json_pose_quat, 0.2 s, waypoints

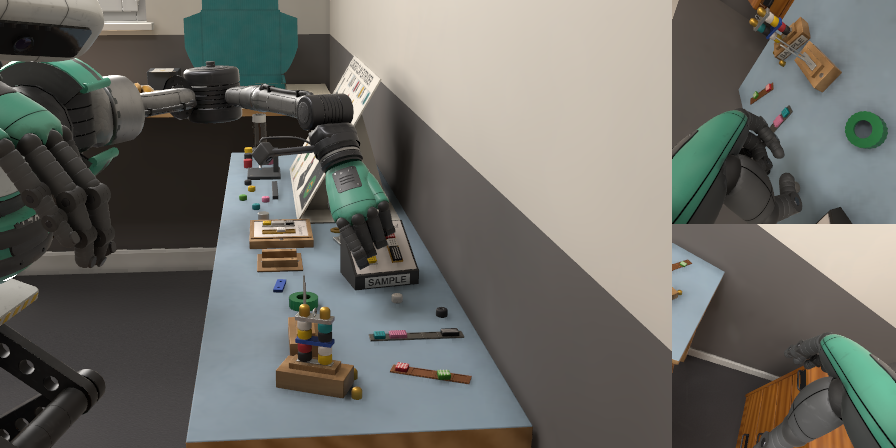R 373 -358 1056, 0 0 -100, 100 0 0, 96, tips 15 -12 123, 21 106 124, 4 106 125, -13 107 122, -28 104 102. L 552 168 861, 26 13 -96, -29 96 5, 9, tips 18 -30 106, 18 -64 108, 7 -43 74, -10 -40 66, -21 -39 60. Base. Camera 705 -895 1249, -17 94 -30, 98 18 0
{"right": {"position": [0.373, -0.358, 1.056], "rotation": [0.000, 0.707, 0.707, 0.000], "gripper": 0.096, "thumb": [0.015, -0.012, 0.123], "index": [0.021, 0.106, 0.124], "middle": [0.004, 0.106, 0.125], "ring": [-0.013, 0.107, 0.122], "little": [-0.028, 0.104, 0.102]}, "left": {"position": [0.552, 0.168, 0.861], "rotation": [0.142, -0.141, 0.979, 0.048], "gripper": 0.009, "thumb": [0.018, -0.030, 0.106], "index": [0.018, -0.064, 0.108], "middle": [0.007, -0.043, 0.074], "ring": [-0.010, -0.040, 0.066], "little": [-0.021, -0.039, 0.060]}, "base": [0.000, 0.000, 0.000]}

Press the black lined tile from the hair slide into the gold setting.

{"right": {"position": [0.373, -0.357, 1.056]}, "left": {"position": [0.602, 0.134, 0.861], "rotation": [0.158, -0.141, 0.976, 0.049], "index": [0.018, -0.064, 0.107], "middle": [0.007, -0.043, 0.073], "ring": [-0.010, -0.039, 0.066]}}
